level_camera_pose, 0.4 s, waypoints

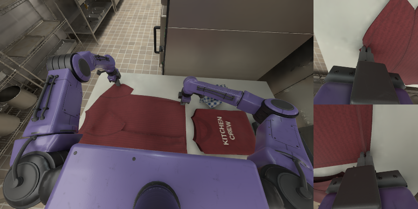R 185 658 363, 0 100 1, 8 -1 100, 6. L -307 659 535, 1 100 1, -8 1 -100, 4. Base. Head 5 62. Camera 673, 0 88 47, 100 0 0
R546665341500600501508499600006 L423665384501600501492501400004 B500500500 E500500

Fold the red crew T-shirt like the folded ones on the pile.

L423666383501600501492501400006
